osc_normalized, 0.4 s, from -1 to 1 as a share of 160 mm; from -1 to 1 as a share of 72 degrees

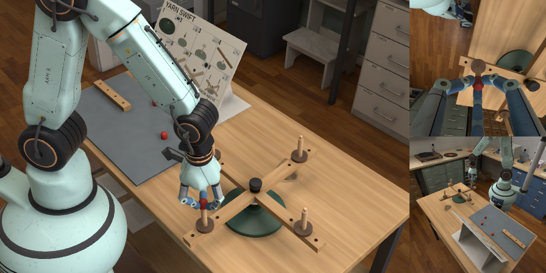R 125 -320 166, 5 -2 -100, 88 -47 5, 15, tips 0 -14 145, 13 8 145, -15 8 145. Base. Camera -504 -771 1039, 62 44 -65, 57 -82 -1

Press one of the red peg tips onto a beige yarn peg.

[0.001, 0.000, -0.041, 0.000, 0.000, 0.000, 0.71, 0.000, 0.000, 0.000, 0.000, 0.000, 0.000, 0.000, 0.000, 0.000, 0.000, 0.000, 0.000]
